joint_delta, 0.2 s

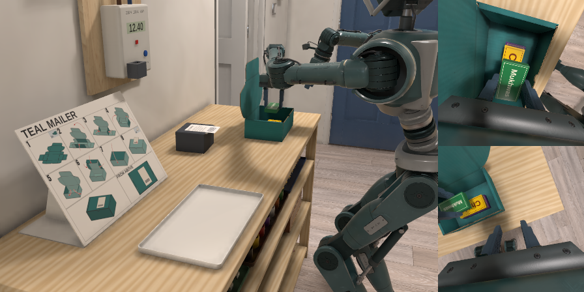R joints 89 66 -79 132 78 -89 65, 403 -241 179, 34 0 -94, 0 -100 0, 40. L joints 82 -5 -79 63 78 -96 -14, 495 -83 116, 0 -1 -100, -98 -18 0, 49. Torso joints 340. Base. Camera -172 1509 556, 47 -81 -34, -87 -50 0

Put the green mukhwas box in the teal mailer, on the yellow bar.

R500500500500500501500500 L501484499475498503486495 B500500500
